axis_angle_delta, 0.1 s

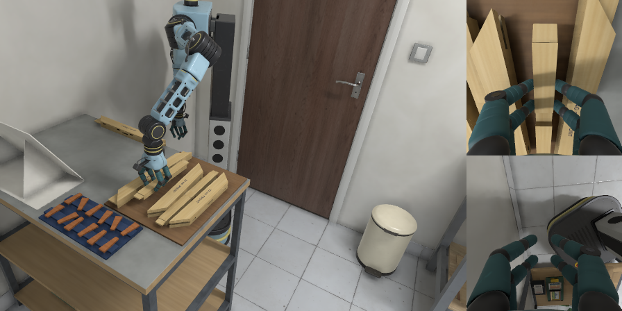R 149 -280 572, 0 0 -100, -83 56 0, 20, tips 19 -18 131, 19 18 131, -19 18 131, -19 -18 131. L 99 656 901, 0 0 -100, 87 -49 0, 23, tips 19 20 129, 19 -19 130, -19 -20 130, -19 20 130. Base. Camera -119 1603 1634, -4 -85 -53, -100 0 8

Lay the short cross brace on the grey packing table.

right position: 0.0 0.0 0.0; rotation: 0.58 0.79 -0.21 0.1; gripper: 2.0; thumb: 0.0 0.0 0.0; index: 0.0 0.0 0.0; middle: 0.0 0.0 0.0; ring: 0.0 0.0 0.0
left position: 3.4 -2.6 2.8; rotation: -0.99 0.08 -0.07 0.1; gripper: 0.8; thumb: 0.0 -2.6 -1.3; index: 0.0 4.2 -2.8; middle: 0.0 4.2 -2.8; ring: 0.0 -4.1 -2.6
base: 0.0 0.0 0.0
